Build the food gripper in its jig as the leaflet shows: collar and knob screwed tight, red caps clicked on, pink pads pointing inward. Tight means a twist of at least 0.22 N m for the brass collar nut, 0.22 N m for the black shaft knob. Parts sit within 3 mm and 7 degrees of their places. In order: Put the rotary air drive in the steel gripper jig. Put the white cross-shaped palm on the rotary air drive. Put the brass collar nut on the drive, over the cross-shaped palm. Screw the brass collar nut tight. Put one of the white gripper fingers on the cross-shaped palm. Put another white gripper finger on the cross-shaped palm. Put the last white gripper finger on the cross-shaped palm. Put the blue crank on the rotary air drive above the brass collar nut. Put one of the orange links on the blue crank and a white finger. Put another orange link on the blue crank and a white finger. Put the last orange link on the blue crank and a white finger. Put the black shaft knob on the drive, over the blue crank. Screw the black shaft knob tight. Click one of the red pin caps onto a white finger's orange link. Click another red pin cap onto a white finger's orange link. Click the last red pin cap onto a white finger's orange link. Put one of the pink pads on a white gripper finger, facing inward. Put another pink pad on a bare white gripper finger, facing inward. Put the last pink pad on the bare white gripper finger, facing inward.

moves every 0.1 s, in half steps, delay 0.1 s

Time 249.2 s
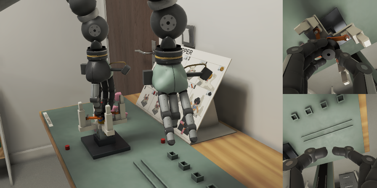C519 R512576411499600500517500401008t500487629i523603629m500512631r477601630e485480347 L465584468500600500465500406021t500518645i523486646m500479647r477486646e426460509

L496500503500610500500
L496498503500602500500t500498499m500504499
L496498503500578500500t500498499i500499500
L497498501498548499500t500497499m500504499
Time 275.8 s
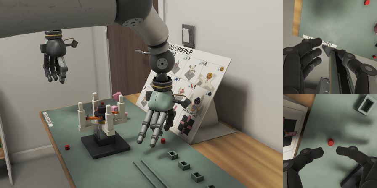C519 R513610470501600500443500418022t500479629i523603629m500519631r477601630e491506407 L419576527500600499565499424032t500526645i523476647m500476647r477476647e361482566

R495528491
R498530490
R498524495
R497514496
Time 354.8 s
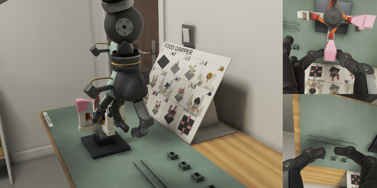C519 R490576400500600500435500576014t500483629i523602629m500515631r477602629e477481331 L481572475495600494457503590016t500518644i523422645m500484645r477422645e429477524

L496524500
L497520501
L497516501
hold
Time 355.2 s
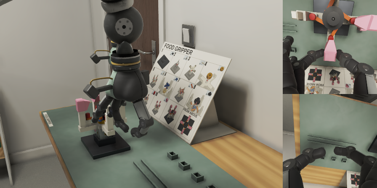C519 R490576400500600500435500576014t500483629i523602629m500515631r477602629e477481331 L480577475495600495457503590016t500518644i523422645m500484645r477422645e430480524

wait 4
Lt500488496m500517494
Lt500498499m500503499
Lt500501500m500499500
hold
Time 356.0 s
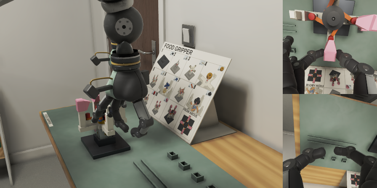C519 R490576400500600500435500576014t500483629i523602629m500515631r477602629e477481331 L480578475495600495457503590018t500519644i523422645m500483646r477422645e430481524

Lt500501500
L497500501t500501500m500500499
Lt500503500m500498500
Lt500503500
Lm500498500
Li500491495m500498500r500491495
Lt500502501i500486492m500497501r500486492
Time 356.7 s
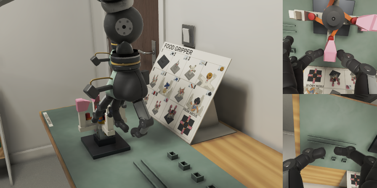C519 R490576400500600500435500576014t500483629i523602629m500515631r477602629e477481331 L480578475495600495457503590025t500523644i523422645m500480645r477422645e430481524

Li500486492r500481488
Li500487491r500485490
Li500489492r500489492
Lt500501500i500491493r500493495
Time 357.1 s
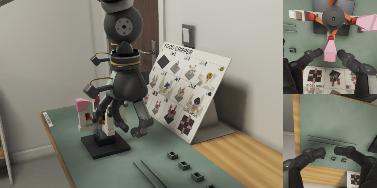C519 R490576400500600500435500576014t500483629i523602629m500515631r477602629e477481331 L480578475495600495457503590029t500524645i523408637m500478646r477405635e430481524

L497490501i500493494
L497470501i500496497m500499500r500498498
L496452503501502498500
L494450504504506497500r500498498e488464492
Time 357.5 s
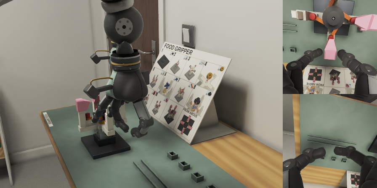C519 R490576400500600500435500576014t500483629i523602629m500515631r477602629e477481331 L481575474495600494457503590030t500525645i523399630m500477646r477399631e430479524

L491460505504514495500i500499500
L489480506505532494500r500496496
L485498513505548494500
L481502517502564496500
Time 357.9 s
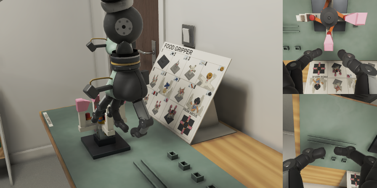C519 R489576400500600500435500576014t500483629i523602629m500515631r477602629e477481331 L479567475498600498469501595031t500525645i523397629m500477646r477400631e427472524

L479502521500574500500i500499499r500498498e482482509
L479500521500580500500e481478507
L477498520500580500500e481478507
L475498519500580500500e482482509
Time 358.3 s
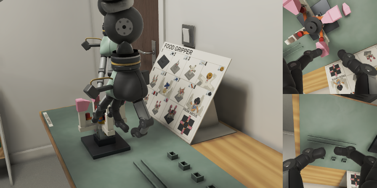C519 R490576400500600500435500576014t500483629i523602629m500515631r477602629e477481331 L476568479500600499523501597031t500525645i523399631m500477646r477400632e423468526

L477500520500580500500e482484509
L477500520498580499500e481484507
L477500520498578499500e481482507
L477500520500578500500
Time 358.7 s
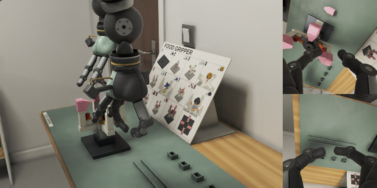C519 R490576400500600500435500576014t500483629i523602629m500515631r477602629e477481331 L471568484500600499574500567031t500525645i523399631m500477646r477400632e418464528

L477500520500580500500
L478500518500578500500
L480498519500578500500
L477502520500578500500e483482499
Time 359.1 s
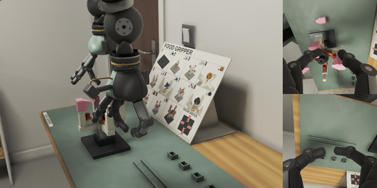C519 R490576400500600500435500576014t500483629i523602629m500515631r477602629e477481331 L467569488500600499599500513031t500525645i523399631m500477646r477400632e414460530

L477502520500578500500e483490508
L477502520500580500500e486504520
L477502520500578500500e488512525
L477504520500578500500e488514525
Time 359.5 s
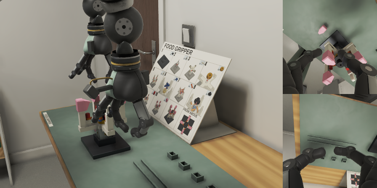C519 R490576400500600500435500576014t500483629i523602629m500515631r477602629e477481331 L463569492500600499589500454031t500525645i523399631m500477646r477400632e410458532

L481504517500570500500e490508517
L482506514500556500500
L487516509500540500500e503520517
L491536505500522500500e516538518
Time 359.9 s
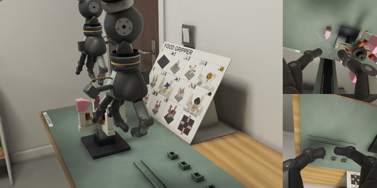C519 R490576400500600500435500576014t500483629i523602629m500515631r477602629e477481331 L459571496500600499554499416031t500525645i523399631m500477646r477400632e407460536

L494558504500510500500
L497574501500504500500e535554510
L498586499e539574516
L496590498e536576513
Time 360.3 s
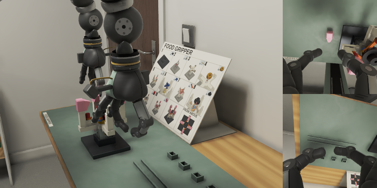C519 R490575400500600500435500576014t500483629i523602629m500515631r477602629e477481331 L458583496500600499544499410031t500525645i523399631m500477646r477400632e412469540

L496584500e531562504
L496564500e524548500
L496540500e514540504
L496516500e505522504
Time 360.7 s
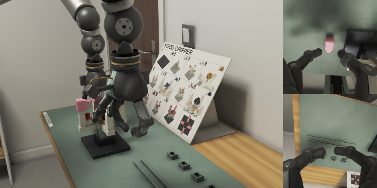C519 R490575400500600500435500576014t500483629i523602629m500515631r477602629e477481331 L458600496499600499545499411031t500525645i523399631m500477646r477400632e419483541

Le502508501
L498498499
hold
hold
hold
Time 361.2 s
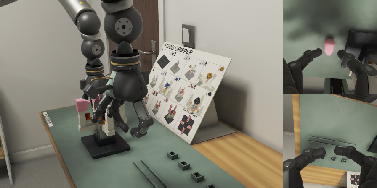C519 R490576400500600500435500576014t500483629i523602629m500515631r477602629e477481331 L458603496500600499545499411031t500525645i523399631m500477646r477400632e419486542

L498498499t500501500
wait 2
L498520504
L497538505
L496540505e511540501
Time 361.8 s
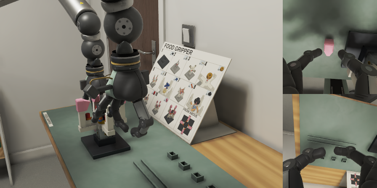C519 R489575400500600500435500576014t500483629i523602629m500515631r477602629e477481331 L458604496500600499545499411031t500526645i523399631m500477646r477400632e419487542

L497532501e506544507
L497518501503500499500e505532504
hold
hold
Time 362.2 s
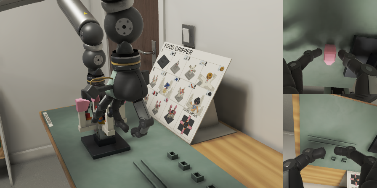C519 R490576400500600500435500576014t500483629i523602629m500515631r477602629e477481331 L458611497500600500545500411032t500526645i523399631m500477646r477400632e421495543

Lt500498500m500501500
Lt500495500m500504500
hold
Lt500495500m500504500
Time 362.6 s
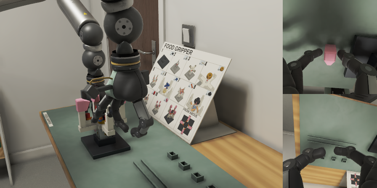C519 R490576400500600500435500576014t500483629i523602629m500515631r477602629e477481331 L458611497500600500545500411028t500524645i523399631m500478646r477400632e421495543

L497500501t500495500m500504500
Lt500495500m500504500
Lt500495500m500504500
Lt500497499i500499499m500505499
Lt500489495i500501501m500517493r500500499
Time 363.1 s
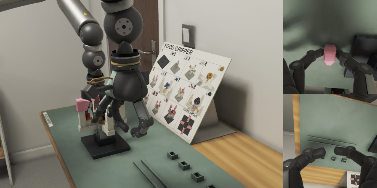C519 R490576400500600500435500576014t500483629i523602629m500515631r477602629e477481331 L458611497500600500545500411020t500519645i523399631m500482647r477400632e421495543

Lt500482491i500504504m500528486r500503502
Lt500480491i500507506m500530485r500506504
Lt500480491i500508506r500505504
Lt500481492m500530485r500503502
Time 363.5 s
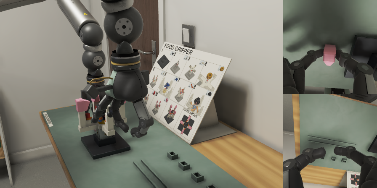C519 R490576400500600500435500576014t500483629i523602629m500515631r477602629e477481331 L458612497500600500545500411016t500517644i523404635m500483646r477408638e421495543

Li500506504r500501501
Li500506504
L497494501i500507504r500502501
L497472501
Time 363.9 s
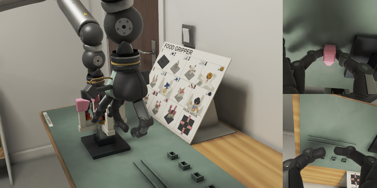C519 R490576400500600500435500576014t500483629i523602629m500515631r477602629e477481331 L458611497500600500545500411016t500517644i523411640m500483646r477410639e421495543

L498448499498500499500i500504502
L498426499i500505502r500503502
L497412501i500505502r500504502
L499410502
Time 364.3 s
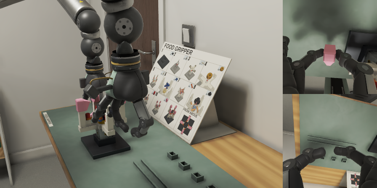C519 R490576400500600500435500576014t500483629i523602629m500515631r477602629e477481331 L458599497500600499545499411016t500517644i523418643m500483646r477413641e417488545

L499410502i500504502r500502501e474444499
L497410501r500503501e472446498
L497410501e470448497
L498424499500504500500e476458495
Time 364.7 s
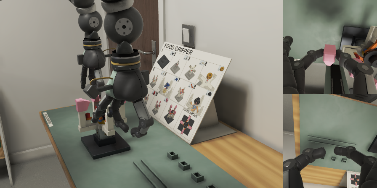C519 R490576400500600500435500576014t500483629i523602629m500515631r477602629e477481331 L458579497500600499545499411016t500517644i523422645m500483646r477417643e411476545

L501440494500510500500r500504502e486468491
L505454480499522502500e500472480
L511464463499538502500
L518476442500558500500
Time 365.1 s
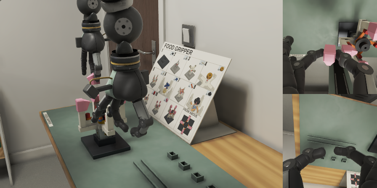C519 R489576400500600500435500576014t500483629i523602629m500515631r477602629e477481331 L459567494500600499533499406016t500517644i523423645m500483646r477421645e407468543

L523486427500574500500
L523496422500582500500
L523500422499582497500
L522504420498584499500e541488431
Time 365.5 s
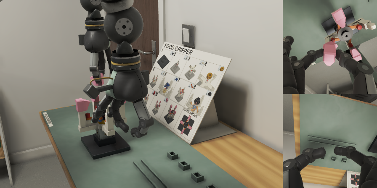C519 R490576400500600500435500576014t500483629i523602629m500515631r477602629e477481331 L464564478500600499476499403016t500517644i523423645m500483646r477422645e415464531

L521506422498582499500e539488426
L523508422499584497500
L523510427499578497500
L516514443500560500500
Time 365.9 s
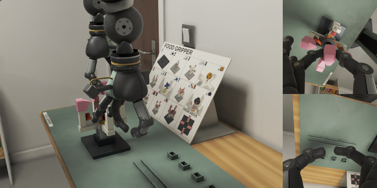C519 R490576400500600500435500576014t500483629i523602629m500515631r477602629e477481332 L470566461500600499423499436016t500517644i523423645m500483646r477422645e424461516

L508514464500540500500
L503510484498520499500
L499504497
hold
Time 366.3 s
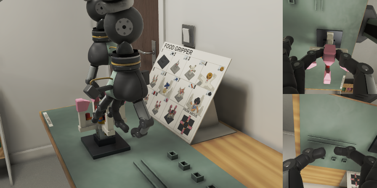C519 R490576400500600500435500576014t500483629i523602629m500515631r477602629e477481332 L472569453500600499409499458016t500517644i523423645m500483646r477422645e428462506

L497500501501500498500
hold
hold
hold
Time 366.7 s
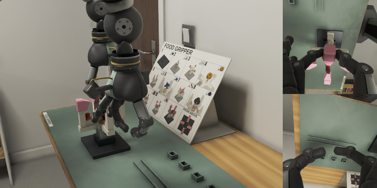C519 R490576400500600500435500576014t500483629i523602629m500515631r477602629e477481332 L472569453500600499409500458016t500517644i523423645m500483646r477422645e428462506

L496498503
hold
hold
L495498502
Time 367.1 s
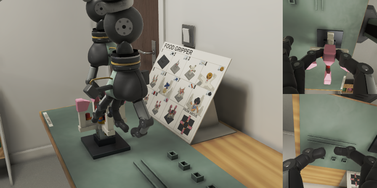C519 R490576400500600500435500576014t500483629i523602629m500515631r477602629e477481332 L472569454500600499409500458016t500517644i523423645m500483646r477422645e428462506

hold
hold
Lm500531484
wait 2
L496502498502500496500
L495506496504498495500
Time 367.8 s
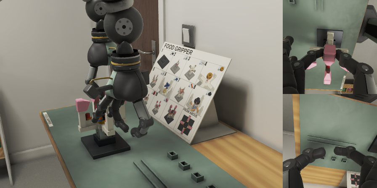C519 R490576400500600500435500576014t500483629i523602629m500515631r477602629e477481332 L472569454500600499409500458016t500517644i523423645m500483646r477422645e428462507

L497506496504498495500
L498506499
L497512501
L496518500
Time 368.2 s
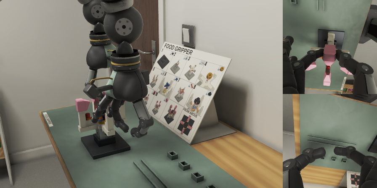C519 R490576400500600500435500576014t500483629i523602629m500515631r477602629e477481332 L472571453503600502410504457016t500517644i523423645m500483646r477422645e429462505

L497522501
L497524501
L496522500
L497516501
